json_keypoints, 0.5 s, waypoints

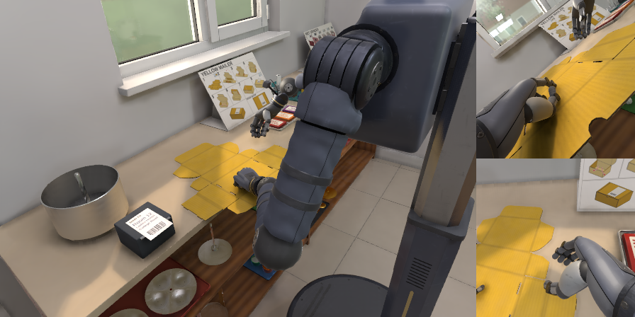R 562 -205 848, -18 64 -75, 93 -14 -34, 47, tips 15 16 124, 21 78 125, 4 78 125, -12 78 122, -27 80 109. L 451 34 764, 44 -20 -87, -80 36 -48, 0, tips 32 -79 94, 29 -110 121, 5 -40 64, -10 -37 59, -22 -37 54. Base. Camera -120 715 1433, 56 -64 -52, -78 -62 -8
{"right": {"points": [583.4, -281.5, 937.6, 531.1, -199.8, 859.4, 593.2, -209.3, 836.5], "thumb": [14.6, 16.0, 124.1], "index": [20.6, 78.0, 125.4], "middle": [4.1, 77.8, 125.0], "ring": [-12.4, 78.3, 121.8], "little": [-27.4, 80.4, 109.2]}, "left": {"points": [398.4, 58.9, 869.3, 443.2, 38.1, 759.5, 459.1, 30.8, 769.2], "thumb": [32.5, -79.3, 93.5], "index": [28.8, -109.6, 121.4], "middle": [5.3, -40.5, 64.0], "ring": [-9.9, -37.4, 59.0], "little": [-22.0, -37.3, 54.3]}, "base": [0.0, 0.0, 0.000]}

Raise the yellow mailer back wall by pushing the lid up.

{"right": {"points": [612.5, -312.2, 911.2, 575.7, -196.3, 883.8, 634.0, -205.0, 851.4], "thumb": [14.6, 15.9, 124.1], "index": [21.1, 77.2, 125.5], "middle": [4.1, 78.3, 125.2], "ring": [-12.4, 78.1, 121.7], "little": [-27.1, 80.6, 109.3]}, "left": {"points": [371.2, 62.1, 829.3, 455.4, 38.6, 746.5, 466.2, 31.7, 761.8], "thumb": [32.5, -76.2, 96.1], "middle": [5.3, -40.1, 64.4], "ring": [-10.0, -37.4, 59.2], "little": [-21.3, -38.0, 54.0]}}
